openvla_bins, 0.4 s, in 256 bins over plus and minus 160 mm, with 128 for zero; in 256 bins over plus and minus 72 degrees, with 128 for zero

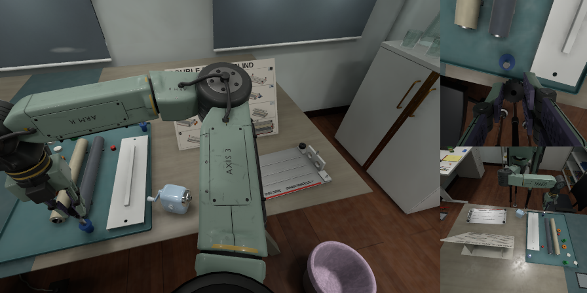R -350 145 497, -1 71 71, 89 -32 33, 22. Base. Head 2 45. Camera 1346, 0 -71 -70

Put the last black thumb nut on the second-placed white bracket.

200 91 119 128 126 126 0 128 128 128 128 128
